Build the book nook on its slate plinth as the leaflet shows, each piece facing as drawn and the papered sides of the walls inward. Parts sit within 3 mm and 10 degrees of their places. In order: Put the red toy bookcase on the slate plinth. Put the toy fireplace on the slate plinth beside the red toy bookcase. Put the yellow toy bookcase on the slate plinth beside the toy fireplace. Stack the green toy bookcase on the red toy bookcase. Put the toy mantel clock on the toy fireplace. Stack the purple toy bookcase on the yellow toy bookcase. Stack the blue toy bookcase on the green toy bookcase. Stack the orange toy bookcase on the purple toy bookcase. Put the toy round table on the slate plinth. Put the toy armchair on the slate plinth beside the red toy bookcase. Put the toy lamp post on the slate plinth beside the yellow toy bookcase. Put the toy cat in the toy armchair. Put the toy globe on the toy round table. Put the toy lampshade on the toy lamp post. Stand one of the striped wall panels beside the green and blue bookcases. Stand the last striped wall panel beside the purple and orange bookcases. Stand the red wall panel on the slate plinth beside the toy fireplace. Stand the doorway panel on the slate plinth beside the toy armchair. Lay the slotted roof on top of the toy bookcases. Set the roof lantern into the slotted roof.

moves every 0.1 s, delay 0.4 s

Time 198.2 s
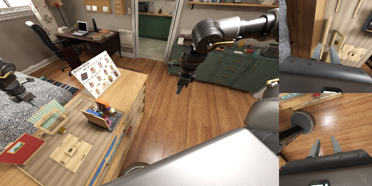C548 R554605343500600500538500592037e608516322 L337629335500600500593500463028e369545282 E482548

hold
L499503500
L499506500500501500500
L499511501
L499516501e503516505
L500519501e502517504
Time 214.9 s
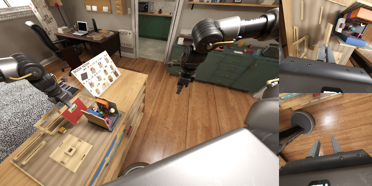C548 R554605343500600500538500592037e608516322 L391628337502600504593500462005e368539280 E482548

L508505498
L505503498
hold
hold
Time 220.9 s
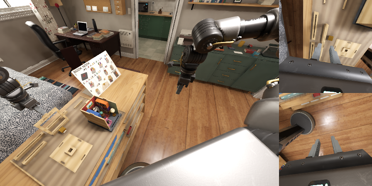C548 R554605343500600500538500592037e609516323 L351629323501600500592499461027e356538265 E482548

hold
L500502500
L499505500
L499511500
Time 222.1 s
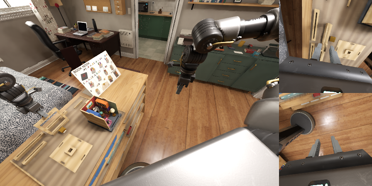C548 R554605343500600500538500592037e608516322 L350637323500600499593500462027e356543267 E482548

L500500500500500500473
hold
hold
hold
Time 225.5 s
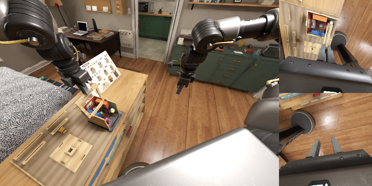C548 R554605343500600500538500592037e608516322 L438589325501600504593501462005e390503280 E482548

L506545500
L501547500
L499548499
L498545500
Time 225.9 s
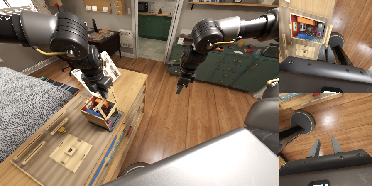C548 R554605343500600500538500592037e608516322 L455599326502600505593500462005e403508290 E482548

L497540501
L493533502
L491523503
L490514503
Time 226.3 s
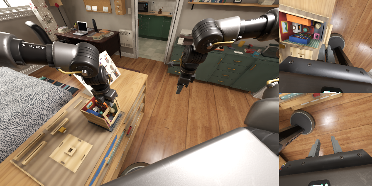C548 R554605343500600500538500592037e608516322 L456618326502600505593500462005e405521297 E482548

L492507503
L494504502
hold
hold
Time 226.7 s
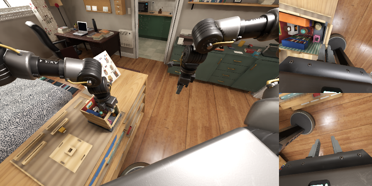C548 R554605343500600500538500592037e608516322 L453630327502600505593500462005e403532300 E482548

hold
hold
hold
hold
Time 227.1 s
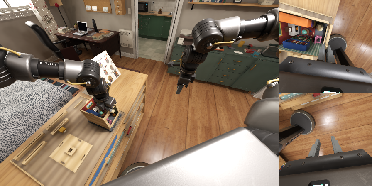C548 R554605343500600500538500592037e608516322 L451632328502600505593500462005e402533300 E482548

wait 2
L499501500
L498502500
L498502500
L499502500
L499504500
L500505500
L499504498
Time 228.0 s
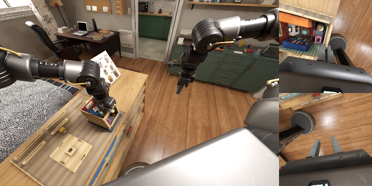C548 R554605343500600500538500592037e608516322 L451632328502600505593500462005e401534300 E482548

L499502497
L500502500498500501500
L502503504496500502500
L502505506495500502500
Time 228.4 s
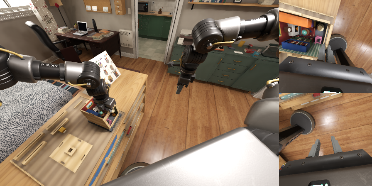C548 R554605343500600500538500592037e608516322 L451634328502600505593500462005e401535300 E482548

L502507505
L501507502
L500507500500500500500
L500505500
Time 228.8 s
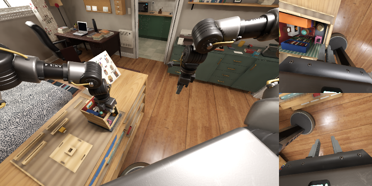C548 R554605343500600500538500592037e608516322 L451635329501600502593500462005e403536301 E482548

L500504500
hold
hold
L500501500500500500515
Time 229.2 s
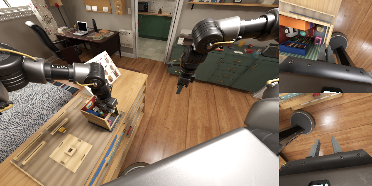C548 R554605343500600500538500592037e608516322 L452638330500600500593500462005e406538302 E482548

hold
L499500500
hold
L500495500
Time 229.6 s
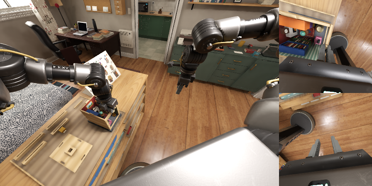C548 R554605343500600500538500592037e608516323 L451638330500600500593500462005e406538302 E482548

L500490500
L500481499500501500500
L497474497500502500507
L490472492500507500500
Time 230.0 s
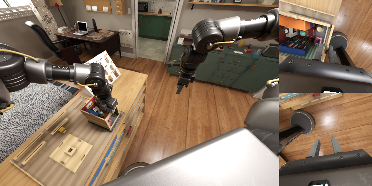C548 R554605343500600500538500592037e608516322 L451638330500600500593500462020e406538302 E482548

L481475485500514500520
L468488476500523500500
L457500468500530500513
L450511462499535500500
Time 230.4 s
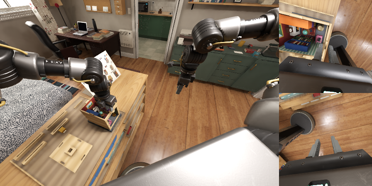C548 R554605343500600500538500592037e608516322 L451630329500600500592500460021e405534301 E482548

L448516460499537500507e453501472
L449522460500537500500e454507471
L451526462500536500500e455515470
L453533463499535500500e452532468
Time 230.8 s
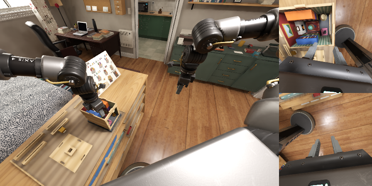C548 R554605343500600500538500592037e608516322 L437626319500600500573501432053e392527294 E482548

L455537465499533500500e455540466
L455540465500532500500e456544460
L456541466500532500500e460547455
L460542469500529500500e466545456
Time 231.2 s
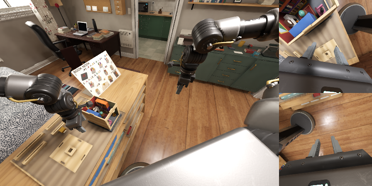C548 R554605343500600500538500592037e608516322 L416636303500600500530501405060e373530283 E482548

L466541473500525500500
L476536481500518501500
L485532488500512501500
L493522495
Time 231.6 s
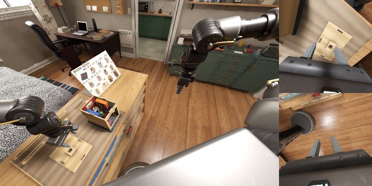C548 R554604343500600500538500592037e609516322 L399652290500600500485500401060e355547267 E482548

L497513499500502500500
L500505500
hold
hold
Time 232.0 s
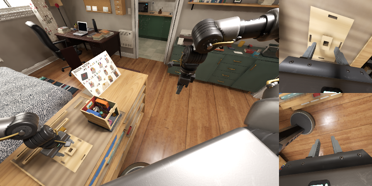C548 R554605343500600500538500592037e608516323 L389667283500600500463500407060e349560256 E482548

hold
hold
L500502500
L500505500
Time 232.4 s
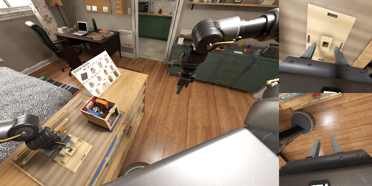C548 R554605343500600500538500592037e608516323 L389669282500600500462500407060e348562255 E482548

L499510499
L499514499
L499516500
L500515500
L500511500
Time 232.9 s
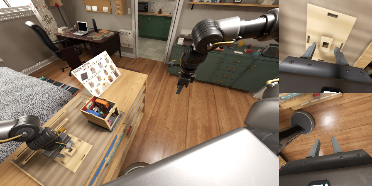C548 R554605343500600500538500592037e608516322 L389671282500600500462500407060e349564255 E482548

L500507500
hold
L500501500
hold
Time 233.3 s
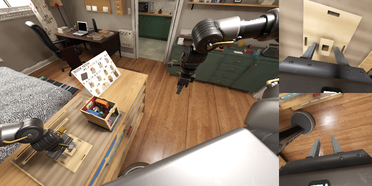C548 R554605343500600500538500592037e608516322 L389676282500600500462500407060e349567256 E482548

L500500500500500500460
L500500500500500500460
L500500500500500500460
L500500500501500500460
L500500499500500500490
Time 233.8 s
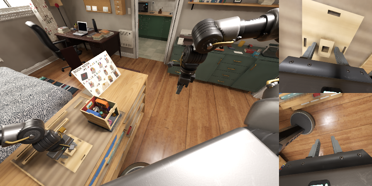C548 R554605343500600500538500592037e608516322 L389678282500600500462500407060e350568256 E482548

L500500499500500500490
L500500500500500500490
L500500500
hold
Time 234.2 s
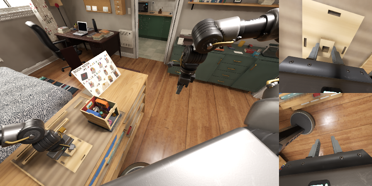C548 R554605343500600500538500592037e608516322 L389678282500600500462500407039e350568256 E482548

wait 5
L500497500
L500492500
L500482500
L500472500
L501459500
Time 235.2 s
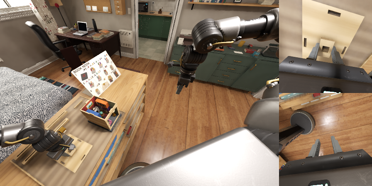C548 R554605343500600500538500592037e608516322 L389678282500600500462500407039e350568256 E482548

L501451500e496467495
L502447501500497500500e498463495
L503448504500494500500e500463498
L506452509499486500500
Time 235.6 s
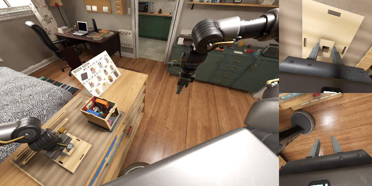C548 R554605343500600500538500592037e608516322 L389671282500600500462500407039e348564254 E482548

L510458514499478500500
L514464520500469500500
L517468524500463500500
L519470525500460500500
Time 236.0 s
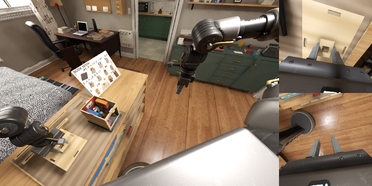C548 R554605343500600500538500592037e608516323 L390649283500600501468501405039e347547253 E482548

L519470526500459500500
L519470526500459500500e519477521
L518470526500458500500e520476520
L519471526500458500500e523471519
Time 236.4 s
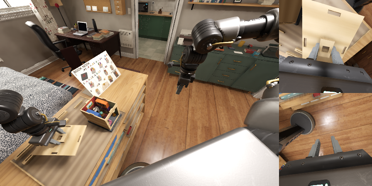C548 R554605343500600500538500592037e608516322 L396634291500600500512500401039e352539260 E482548

L519473525500459500500e523472517
L519478525500459500500e523480518
L519485526501459500500e521490519
L518495526500459500500
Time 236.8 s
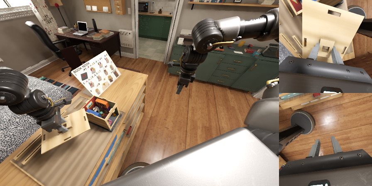C548 R554605343500600500538500592037e608516322 L403622302500600500565500424039e360529268 E482548

L518503526500459500500
L518508526500459500500
L518510526501459500500
L518511525501459500500e522508521
